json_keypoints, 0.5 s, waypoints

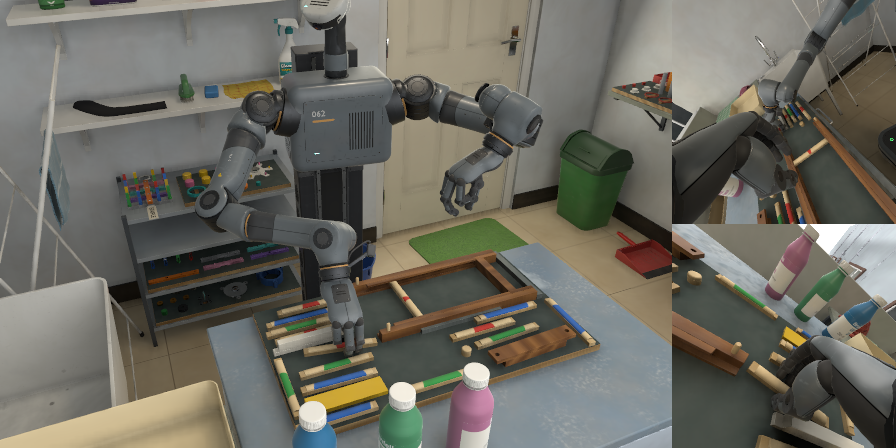R 663 -120 914, 0 0 -100, 100 -1 0, 22, tips 16 28 124, 25 66 125, 6 66 125, -13 40 66. L 544 158 1135, 1 -1 -100, -13 99 -1, 22, tips 17 -27 124, 25 -66 125, 6 -66 124, -13 -40 67. Base. Camera 1542 -331 1748, -84 18 -52, 22 97 -2
{"right": {"points": [663.9, -119.5, 1034.5, 642.4, -119.6, 914.6, 684.4, -120.1, 914.4], "thumb": [16.0, 27.8, 123.9], "index": [25.3, 66.3, 124.5], "middle": [5.6, 66.2, 124.6], "ring": [-13.1, 40.4, 66.3]}, "left": {"points": [543.1, 159.6, 1254.6, 541.7, 179.4, 1134.4, 547.2, 137.5, 1134.9], "thumb": [17.0, -27.3, 123.5], "index": [25.2, -65.8, 124.6], "middle": [5.6, -66.2, 124.4], "ring": [-13.1, -40.4, 66.6]}, "base": [0.0, 0.0, 0.000]}

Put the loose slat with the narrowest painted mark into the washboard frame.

{"right": {"points": [664.1, -118.8, 1034.2, 648.1, -119.8, 914.3, 678.8, -120.2, 914.2], "thumb": [17.2, 34.9, 123.9], "index": [25.3, 62.2, 124.5], "middle": [5.6, 60.9, 124.6], "ring": [-13.2, 40.4, 66.4]}, "left": {"points": [543.7, 160.0, 1254.2, 542.2, 179.6, 1134.0, 547.8, 138.0, 1134.5], "thumb": [17.1, -27.0, 123.8], "index": [25.0, -65.7, 124.7], "middle": [5.6, -66.4, 124.5], "ring": [-13.0, -40.4, 65.9]}, "base": [0.0, 0.0, 0.001]}
